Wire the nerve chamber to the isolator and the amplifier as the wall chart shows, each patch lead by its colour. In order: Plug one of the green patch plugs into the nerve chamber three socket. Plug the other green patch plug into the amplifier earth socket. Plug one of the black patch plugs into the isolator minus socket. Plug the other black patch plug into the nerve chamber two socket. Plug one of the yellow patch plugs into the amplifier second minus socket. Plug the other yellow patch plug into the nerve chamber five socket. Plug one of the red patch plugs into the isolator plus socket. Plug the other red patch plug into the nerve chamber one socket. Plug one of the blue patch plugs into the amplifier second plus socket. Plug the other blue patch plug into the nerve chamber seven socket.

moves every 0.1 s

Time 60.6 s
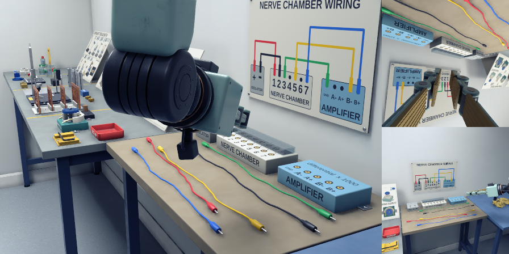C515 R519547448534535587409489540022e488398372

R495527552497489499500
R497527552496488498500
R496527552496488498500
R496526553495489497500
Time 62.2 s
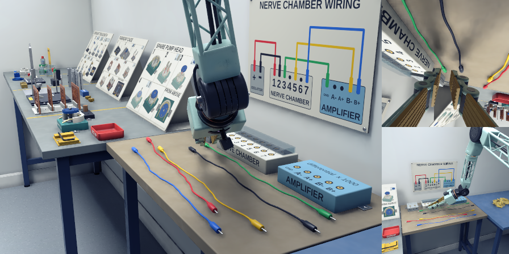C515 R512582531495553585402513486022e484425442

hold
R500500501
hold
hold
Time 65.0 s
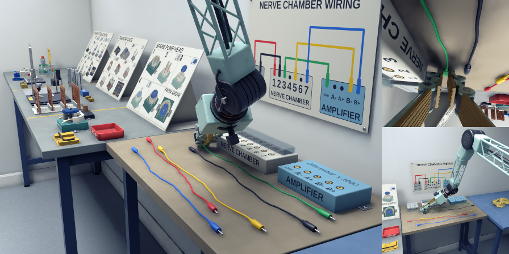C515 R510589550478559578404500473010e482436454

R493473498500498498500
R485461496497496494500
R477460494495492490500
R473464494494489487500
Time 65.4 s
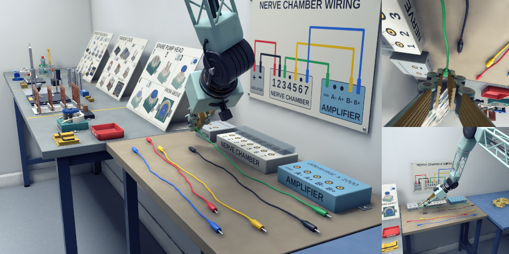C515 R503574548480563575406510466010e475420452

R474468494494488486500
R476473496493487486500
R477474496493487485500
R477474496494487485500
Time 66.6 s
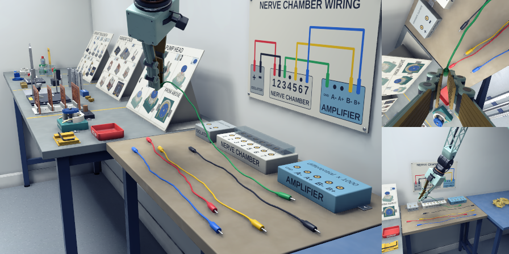C515 R477542542498585553456546423010e434374450

R520499493494490484500
R531508496494490484500
R531509496494490483500
R531509496494491483500
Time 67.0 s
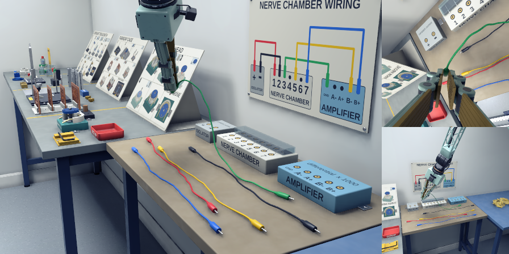C515 R489544539509588546479547414010e433373451

R531510497494491483500
R531510497493491483500
R531510496493491483500
R531510496493491483500
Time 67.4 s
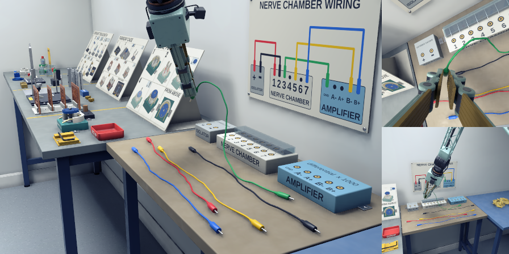C515 R501548538523589540502540409010e434377454

R532511496493491483500
R532511496492491483500
R532511497492491483500
R531512496491490484500
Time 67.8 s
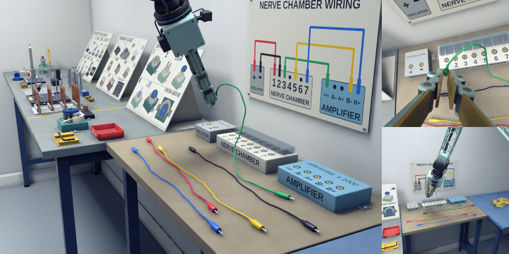C515 R512552536535587535521529407010e437382458

R532513496491490484500
R533514496491491484500
R533517496491492485500
R530529497492493487500
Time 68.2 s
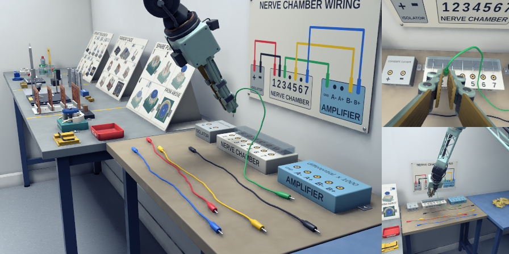C515 R527559534549582529540509409010e441389462

R524539496493495491500
R515538499495497495500
R507529500
R501515499
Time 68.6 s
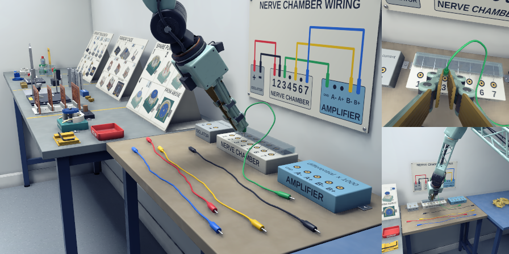C515 R533573534553581526544501410010e448401468

hold
R499501499
hold
hold
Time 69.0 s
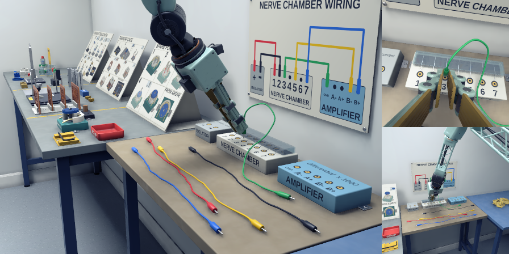C515 R532573534553581526544501410010e448402469

R500503499499500500500
R500506499
R500507500
R500506500
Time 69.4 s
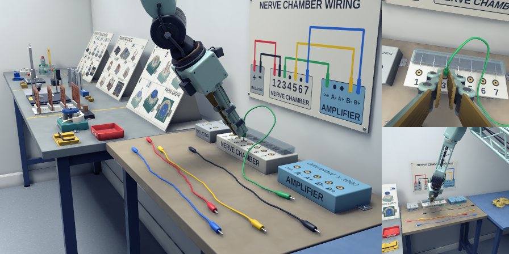C515 R532575534553581526544500410010e448404470

R500507500
R500509500
R500511500
R500511500
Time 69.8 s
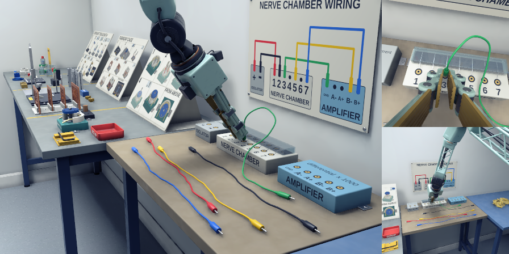C515 R532577534553581526544500410010e449405471

R500513500
R500514500499500501500
hold
hold
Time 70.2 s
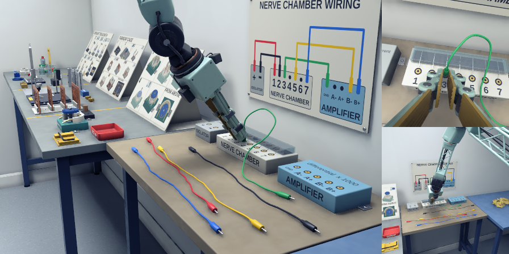C515 R532579534554580526543500410010e449407472

R500506500
R500502500
R500500499
R500499499
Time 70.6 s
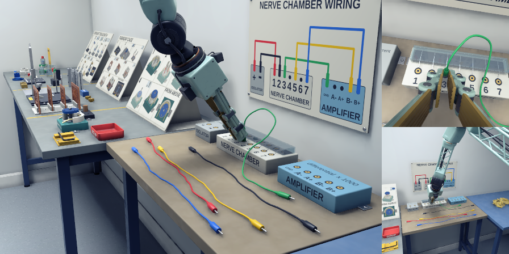C515 R533579534553581526544500410010e449406471

hold
hold
R500499500500501499511
hold
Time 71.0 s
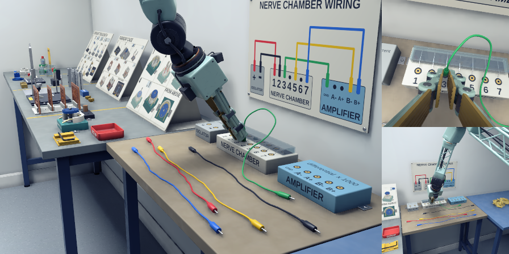C515 R532579534553581525543500410010e449406471

R500499500500500500500
hold
hold
hold
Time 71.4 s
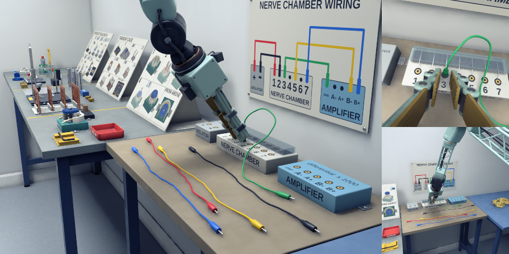C515 R533578534553581525543500410022e449406471

R492489496
R484478492500498501500
R480469485498493502500
R482471480496488504500
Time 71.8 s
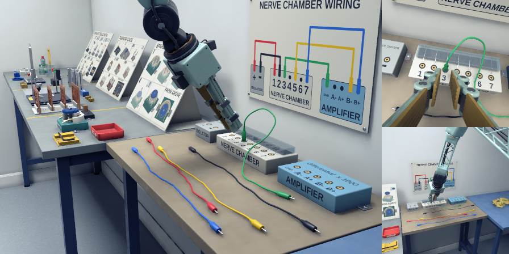C515 R526569530550582527549499413022e446398467

R488477478494484506500
R494483476493483506500
R500492476492482506500
R502496474492482506500
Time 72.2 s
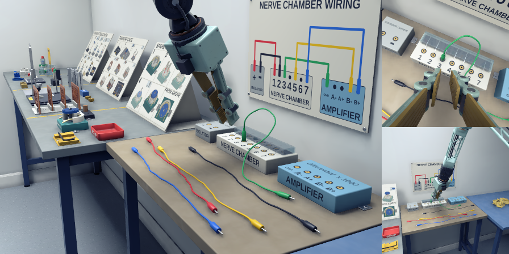C515 R524563520537588530569495428022e447388455

R504498476492483506500
R506500479491485505500
R507503479490486503500
R508503478488484502500
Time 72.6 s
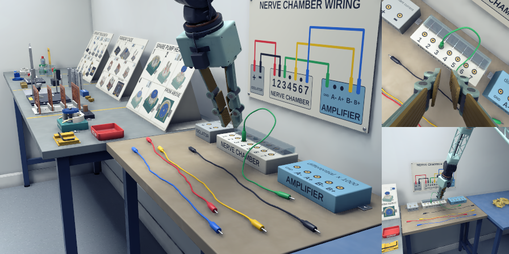C515 R526563512527593525583491446022e451387449

R509504477488484502500
R508503481488485502500
R507503483487485501500
R508503483486485500500
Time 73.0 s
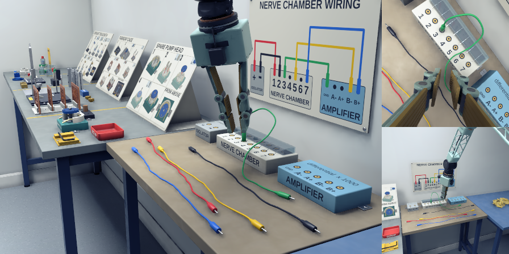C515 R529564503519597514594486468022e455389447

R507503483486486499500
R506503484485486499500
R506503486485487498500
R506504488484487498500
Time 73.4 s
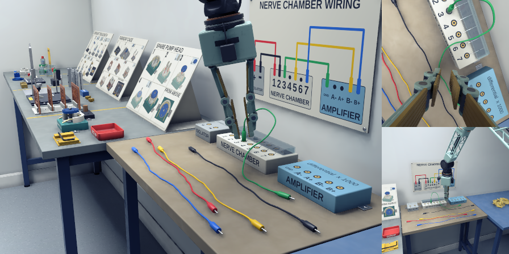C515 R532565497519598498598481491022e456392450

R505504489484487498500
R504505489484487498500
R504506489484488497500
R504506490484488497500
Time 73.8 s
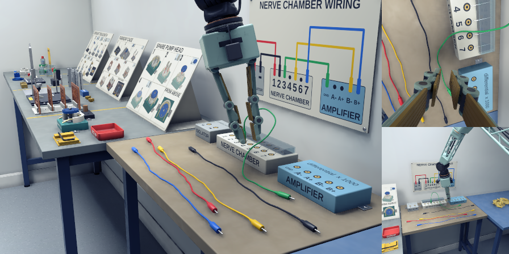C515 R534567492522596483597480511022e456397455

R503507492483488497500
R503508492483488496500
R502508492483488496500
R502508493483488496500
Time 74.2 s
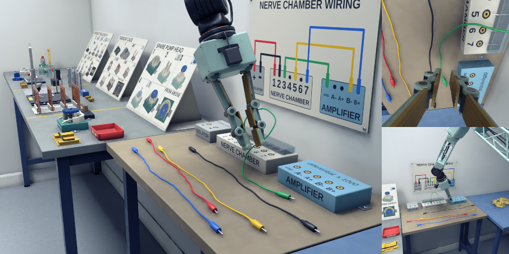C515 R536570487530589465592482535022e455404464

R502509494483489496500
R501510494483489496500
R500511494483489496500
R500511493483489496500
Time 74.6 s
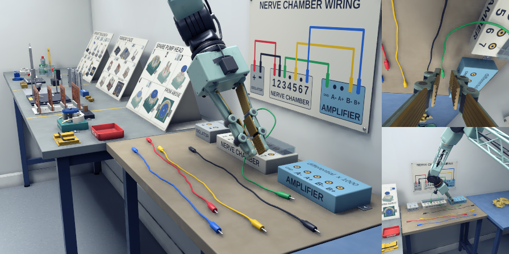C515 R537573484540577451585489552022e453413472

R500513493483489496500
R501516491483489496500
R502518490485492497500
R501518488490496499500
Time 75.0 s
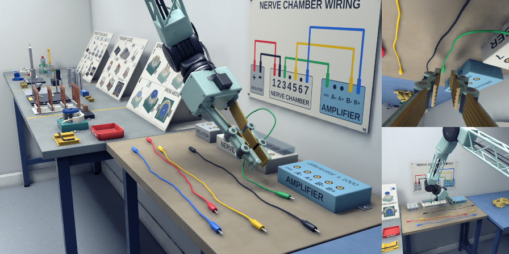C515 R538579480550564442577499564022e453424480

R501513490495498499500
R501506495
hold
R499501500
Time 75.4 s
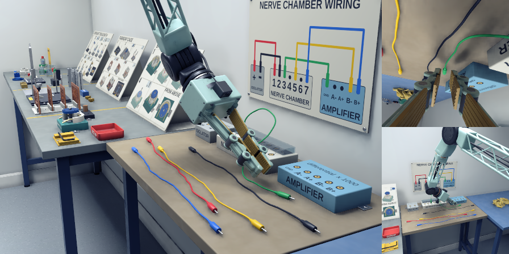C515 R538582479551563441576500565022e454428482

hold
hold
R505503494
R511505487500499501500
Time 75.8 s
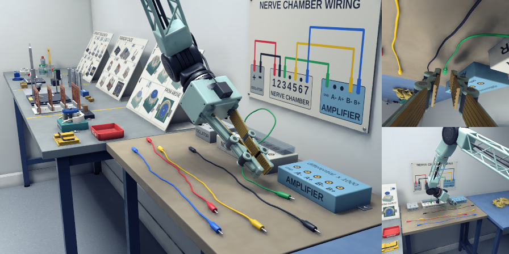C515 R539582477551563441576500565022e454429482

R517508480
R518509478500498500500
R516512481
R512512486
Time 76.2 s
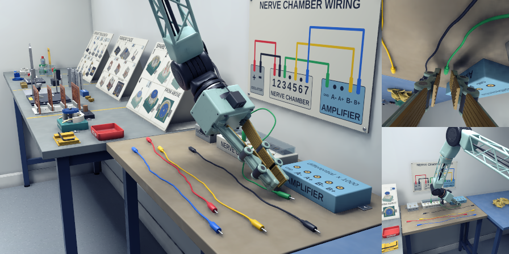C515 R545586469551563442575500566022e461431477

R508510492
R505507495
R502504497
hold
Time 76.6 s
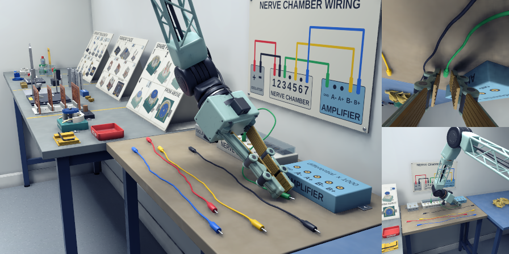C515 R548589467552563442575500566022e463433476

hold
R500500501500499500478
hold
R500500500500500500500
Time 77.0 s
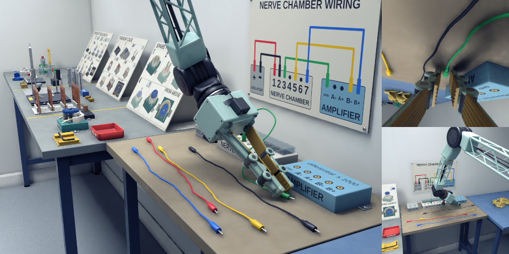C515 R548589467552563442574500567014e463433476

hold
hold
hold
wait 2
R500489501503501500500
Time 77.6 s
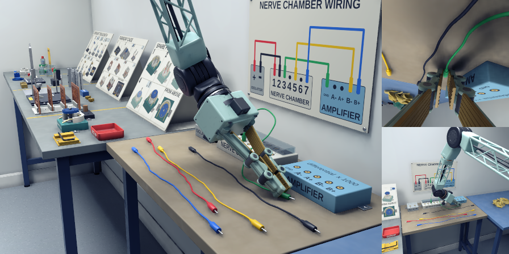C515 R548589467552563442574500567010e463433476

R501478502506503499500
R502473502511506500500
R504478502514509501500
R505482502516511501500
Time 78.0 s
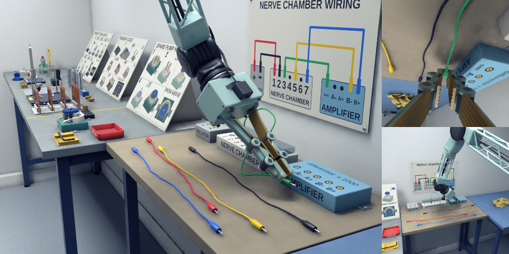C515 R549581468549569447579491561012e462421470

R504483502517511501500
R504484502517511501500
R504484502517510500500
R504484501517510500500
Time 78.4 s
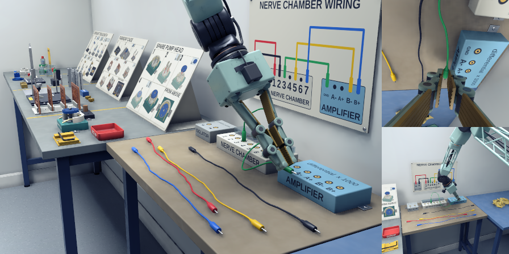C515 R550574469542580457587478544010e462410460

R503485501517511500500
R504485501517511501500
R504486502517511501500
R504485502517511500500
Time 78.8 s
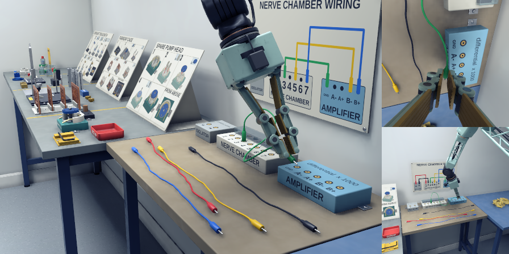C515 R552568469537588471592469523010e463400450

R503486502517511500500
R503487502516511500500
R504487502516511500500
R503488503516511500500
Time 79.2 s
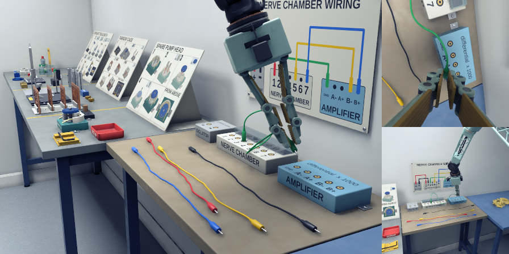C515 R553562470535593486594465500010e462392441

R503489503516512500500
R504490505516512499500
R504491506516512499500
R503492507516511499500
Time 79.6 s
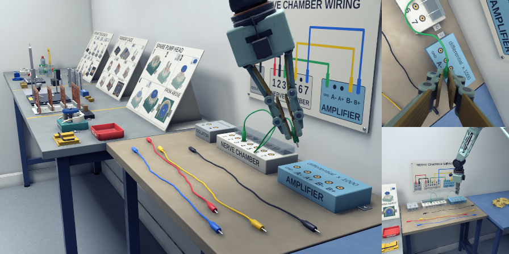C515 R555558472535594501591466476010e462386434

R503492508516511499500
R503495507515512499500
R503498508515512499500
R503499510515512499500
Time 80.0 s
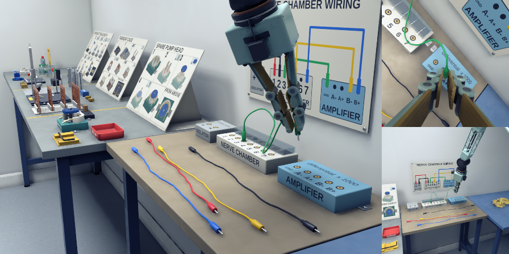C515 R556555475538591514584472454010e462384429

R502500510515513499500
R502503511515513499500
R501506511514513499500
R501510510513514498500
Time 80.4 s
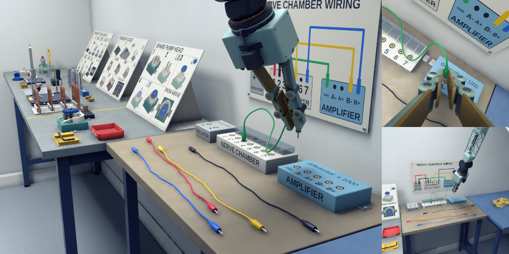C515 R557555479543587523574481436010e463384428

R500513508513515498500
R500517505512515498500
R500518503512515498500
R498522501511515498500
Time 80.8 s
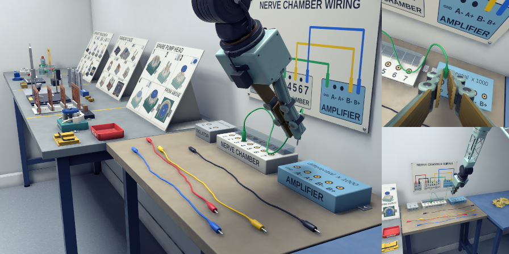C515 R558561482551581528558492419010e466389431

R498526500509514498500
R499526500505509499500
R500522500501504501500
R500513500
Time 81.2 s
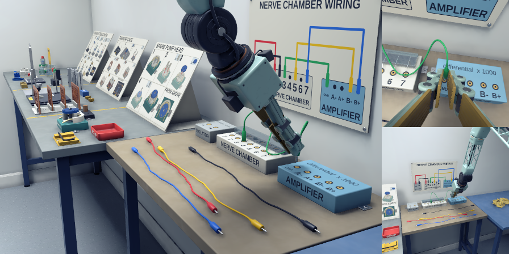C515 R558572482557577528544500410010e470398436

hold
R499500500500500500500
hold
hold
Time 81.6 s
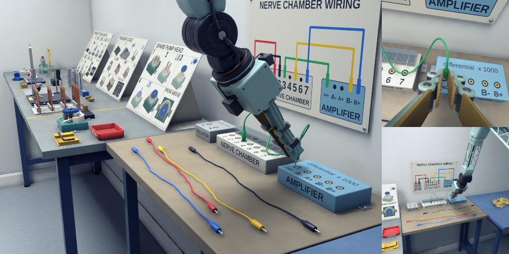C515 R557573482556578528544500410010e471398436

R500501500502500497500
R500502500505500493500
R500503500506500491500
R499503500506500491500
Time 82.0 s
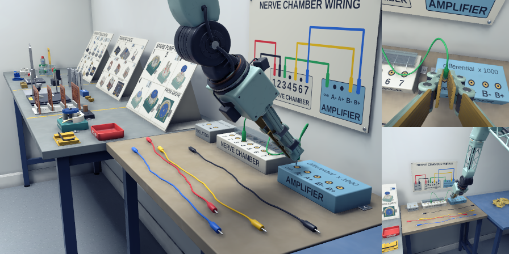C515 R557574482562572531544502410010e472401437

R499503500504500494500
R500505500
R500506500
R500505500
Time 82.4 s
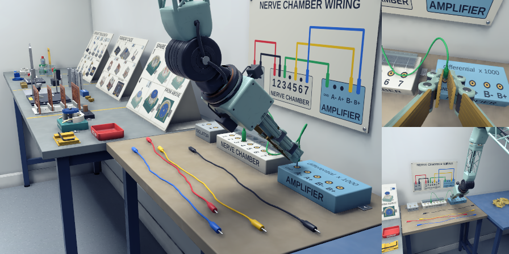C515 R557575482566568534544502410010e474405438

R500503500
hold
R500501500
hold
R500502500
R500505500
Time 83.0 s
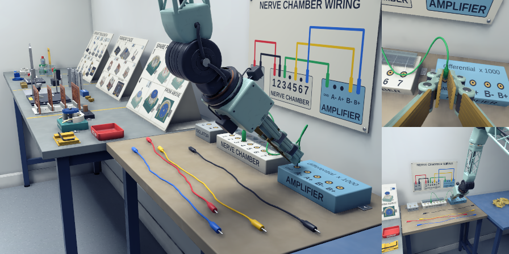C515 R557576482566568534544502410010e475406438

R500508500
R500511500
R500513500
R500514500
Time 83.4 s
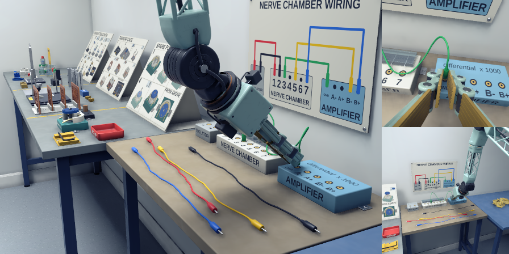C515 R557578482567566534544502410010e476408439

R500515500
R500515500
hold
R501505501
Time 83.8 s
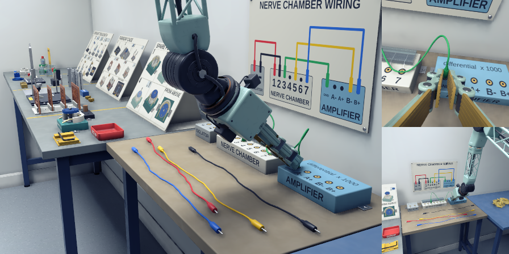C515 R557579482567566534544502410010e477409439

R500501501
R500499500
R500498500
hold
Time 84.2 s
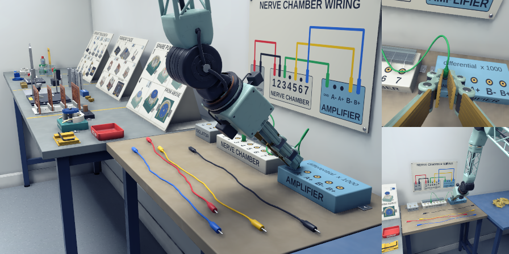C515 R557579482565568534544502410010e476408439

hold
R500498501500500500512
hold
hold
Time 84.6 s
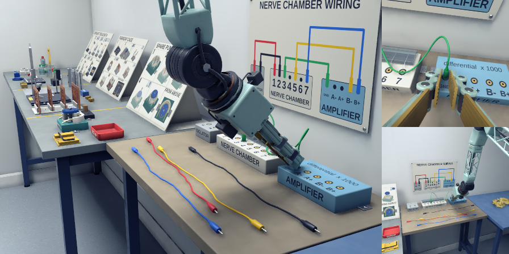C515 R557579482565568534544502410022e476407439

hold
hold
hold
R492489496
R484477492500501501500
